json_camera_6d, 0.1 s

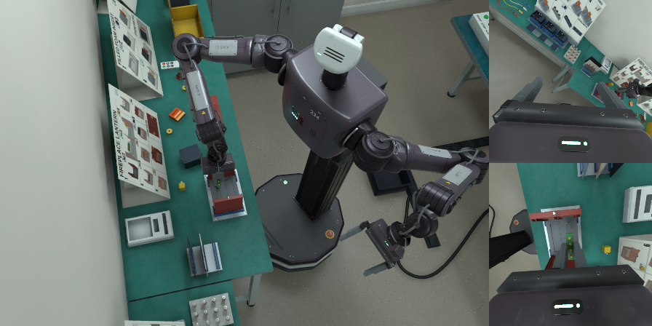R -99 61 1728, -2 60 80, -98 16 -14, 13. L 316 260 1309, -70 49 53, -57 -82 0, 110. Base. Camera 1748, 2 -45 -89
{"right": {"position": [-0.099, 0.061, 1.728], "rotation": [0.209, 0.786, -0.582, -0.978, 0.159, -0.137], "gripper": 0.013}, "left": {"position": [0.316, 0.260, 1.309], "rotation": [-0.433, 0.300, -0.850, -0.571, -0.821, 0.001], "gripper": 0.110}, "base": [0.000, 0.000, 0.000]}

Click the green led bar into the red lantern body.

{"right": {"position": [-0.093, 0.070, 1.726], "rotation": [0.217, 0.783, -0.583, -0.976, 0.183, -0.117], "gripper": 0.000}, "left": {"position": [0.317, 0.260, 1.309], "rotation": [-0.434, 0.299, -0.850, -0.570, -0.822, 0.001], "gripper": 0.110}, "base": [0.000, 0.000, 0.000]}
